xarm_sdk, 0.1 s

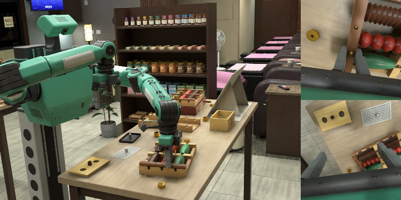R 489 -111 271, 0 0 -100, 0 100 0, 110. L 750 -83 56, 0 0 -100, -34 94 0, 19. Base. Camera 1425 -1106 608, -57 78 -24, 81 58 -5
right.set_servo_cartesian([489.1, -110.8, 270.8, -180.0, -0.1, 180.0])
right.set_gripper_position(850)
left.set_servo_cartesian([750.4, -83.1, 55.6, 180.0, -0.2, -160.1])
left.set_gripper_position(145)
base.move(0.0, 0.0, 0.0)

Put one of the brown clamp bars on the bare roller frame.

right.set_servo_cartesian([489.1, -110.6, 270.9, -180.0, -0.1, 180.0])
left.set_servo_cartesian([750.4, -83.6, 52.1, 180.0, -0.1, -160.1])
left.set_gripper_position(1)
